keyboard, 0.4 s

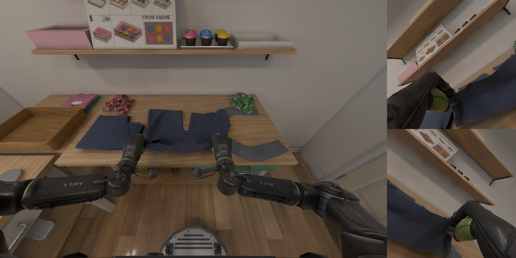R 98 473 378, 0 70 72, 1 -72 70, 0, tips 15 40 125, 22 51 126, 5 51 126, -12 47 122, -28 49 109. L -222 474 375, -1 69 72, 1 72 -69, 0, tips 15 -39 125, 21 -53 126, 4 -50 125, -13 -47 122, -27 -49 109. Base. Head 0 46. Camera 1439, 0 72 70, 100 0 0

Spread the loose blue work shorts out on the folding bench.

R> f5 s6 L> d1 f6 s6
